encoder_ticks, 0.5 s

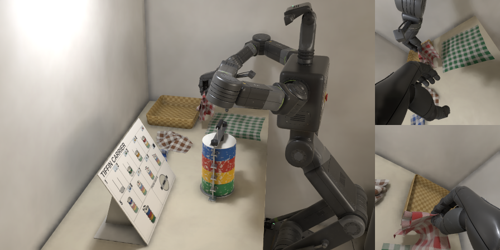R joints 98 43 -98 124 43 -85 93, 486 -138 201, 20 -2 -98, 97 -12 20, 0, tips 15 41 124, 21 53 126, 4 51 125, -13 47 122, -27 49 109. L joints 123 53 -107 137 94 -48 23, 311 81 251, 0 0 -100, -46 89 0, 59, tips 15 -10 124, 21 -84 125, 4 -84 125, -12 -85 121, -27 -87 109. Torso joints 297. Base. Camera -133 1654 954, 33 -83 -44, -93 -37 0
3167,2532,933,3457,2533,1084,3107,0,15,41,124,21,53,126,4,51,125,-13,47,122,-27,49,109,3444,2654,834,3610,3121,1505,2315,59,15,-10,124,21,-84,125,4,-84,125,-12,-85,121,-27,-87,109,297,0,0,2048

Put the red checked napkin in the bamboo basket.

3172,2572,948,3368,2536,1179,3001,0,17,59,116,20,39,120,4,46,123,-13,47,121,-27,49,109,3443,2654,834,3610,3121,1505,2315,59,15,-10,124,21,-84,125,4,-84,125,-12,-85,121,-27,-88,109,297,0,0,2048
